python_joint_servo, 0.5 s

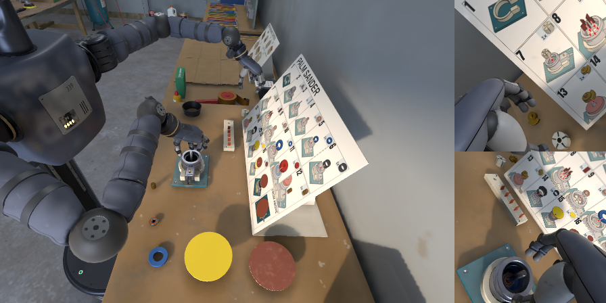R joints 73 14 -82 116 45 -81 59, 419 100 101, 0 2 -100, 76 64 1, 60, tips 15 9 124, 24 84 126, 6 84 125, -10 40 61, -22 39 54. L joints 99 78 -98 90 84 -55 14, 568 489 157, 0 0 -100, -100 0 0, 56, tips 15 -8 124, 24 -79 126, 6 -79 125, -10 -41 66, -21 -39 60. Torso joints 684. Base. Camera 624 -430 656, -10 70 -70, 98 20 6
right.servo_j([1.272, 0.248, -1.424, 2.031, 0.785, -1.406, 1.037])
right.gripper.move(0.060)
right.move_thumb(0.015, 0.009, 0.124)
right.move_index(0.024, 0.084, 0.126)
right.move_middle(0.006, 0.084, 0.125)
right.move_ring(-0.010, 0.040, 0.061)
right.move_little(-0.022, 0.039, 0.054)
left.servo_j([1.729, 1.366, -1.703, 1.563, 1.459, -0.965, 0.238])
left.gripper.move(0.056)
left.move_thumb(0.015, -0.008, 0.124)
left.move_index(0.024, -0.079, 0.126)
left.move_middle(0.006, -0.079, 0.125)
left.move_ring(-0.010, -0.041, 0.066)
left.move_little(-0.021, -0.039, 0.060)
torso.move(0.684)
base.move(0.000, 0.000, 0.000)

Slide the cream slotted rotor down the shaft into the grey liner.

right.servo_j([1.295, 0.638, -1.287, 2.235, 1.013, -1.328, 0.795])
right.move_index(0.024, 0.085, 0.126)
right.move_middle(0.006, 0.085, 0.125)
right.move_ring(-0.010, 0.040, 0.065)
right.move_little(-0.021, 0.039, 0.058)
left.servo_j([1.554, 1.372, -1.795, 1.520, 1.440, -0.696, 0.226])
left.gripper.move(0.050)
left.move_thumb(0.015, -0.013, 0.125)
left.move_index(0.024, -0.078, 0.126)
left.move_middle(0.006, -0.078, 0.125)
left.move_ring(-0.010, -0.041, 0.067)
left.move_little(-0.021, -0.038, 0.060)
